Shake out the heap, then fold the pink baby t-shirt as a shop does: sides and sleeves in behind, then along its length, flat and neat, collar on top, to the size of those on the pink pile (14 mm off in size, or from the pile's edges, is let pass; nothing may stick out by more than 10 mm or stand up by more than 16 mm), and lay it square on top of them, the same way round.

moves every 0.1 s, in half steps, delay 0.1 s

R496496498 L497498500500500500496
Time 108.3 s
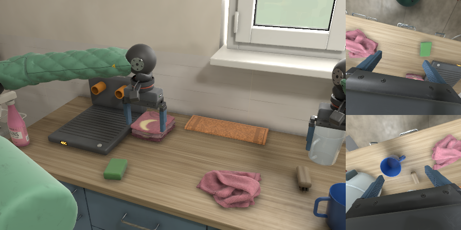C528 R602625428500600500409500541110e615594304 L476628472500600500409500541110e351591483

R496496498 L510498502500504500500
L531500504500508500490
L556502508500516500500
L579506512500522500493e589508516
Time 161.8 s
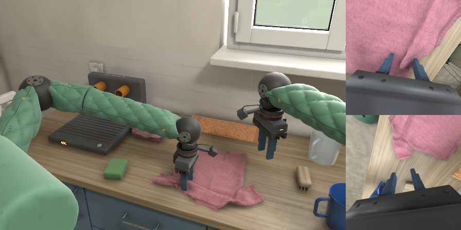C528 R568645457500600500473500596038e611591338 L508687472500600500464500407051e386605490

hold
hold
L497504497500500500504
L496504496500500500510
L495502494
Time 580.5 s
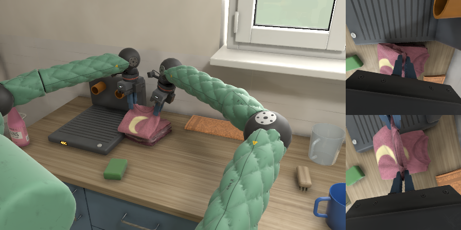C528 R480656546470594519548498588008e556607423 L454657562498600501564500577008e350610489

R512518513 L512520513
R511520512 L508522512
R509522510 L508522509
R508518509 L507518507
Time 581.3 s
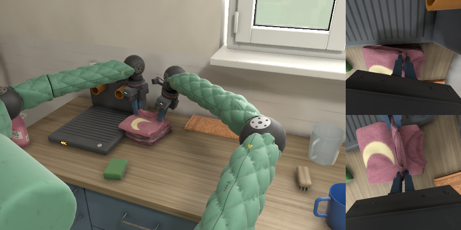C528 R483665551470594519548498588008e554612425 L457665567498600501564500577008e355614491

hold
hold
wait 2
L501498499
hold
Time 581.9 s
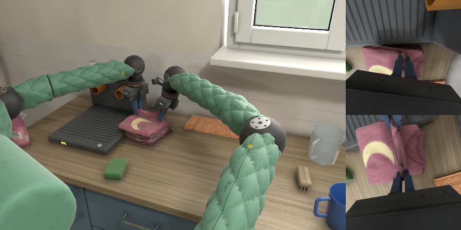C528 R483665551470593519548498588008e554612425 L457665567499600501564500577008e355614491

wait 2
R501498499 L501498499
R503500500 L503498500
R504502502 L504502502
R507504505 L506504503
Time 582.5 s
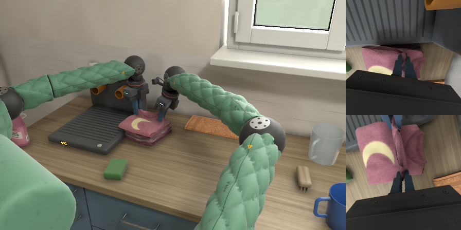C528 R483665552470593519548498588008e554612425 L457666568499600501564500577008e356615491

R507504505 L505506506
R507504505 L505504506
R507504505 L505504506
R507504505 L507504505
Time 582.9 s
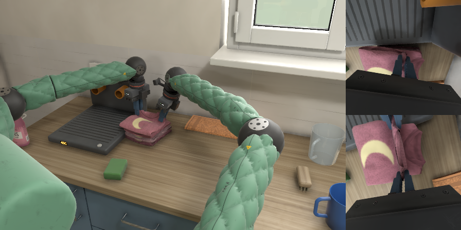C528 R484667553470593519548498588008e553613426 L458668569498600501564500577008e357616492

R506504503 L506502503
R504502502 L504500502
hold
hold
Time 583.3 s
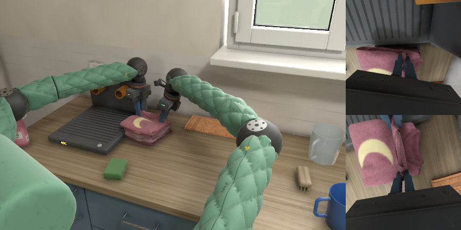C528 R485668555470593519548498588008e552614427 L459669571498600501564500577008e359616492

hold
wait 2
R503498500500500500508 L503498500
R504498502501500499511 L504498502501500499510
R504498504 L506498503504500499500
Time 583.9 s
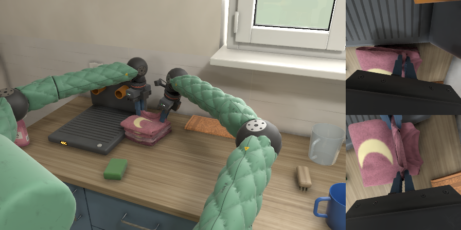C528 R486668555470593519548498588008e552615427 L460669571499600501564500577008e359616492

R505496506504500499523 L505498506504500499522
R507496507506500497500 L508496506504500499500
R508496506506500497507 L508496506503500497508
R505494506504500496500 L507494505504502496500
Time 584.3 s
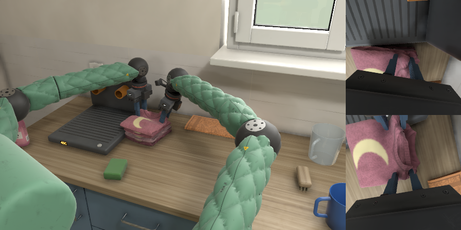C528 R487668557471593521548495587038e552615427 L461669573499600504564498577038e360616492

R505494506504500496508 L507496505507500496508
R504494504506500497500 L507494505507500496500
R507496505506500497508 L507494505506500497508
R507494505507500496500 L507494505506500497500
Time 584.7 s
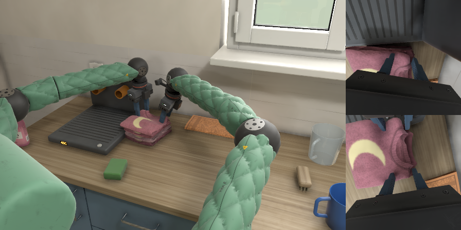C528 R488668559473593524548491587054e551614427 L462669574502600508564493576054e360617492

R504494504507500496504 L508494503506500497504
R503494503 L506494503504500496500
R503494503503500497500 L504494502503500497500
hold
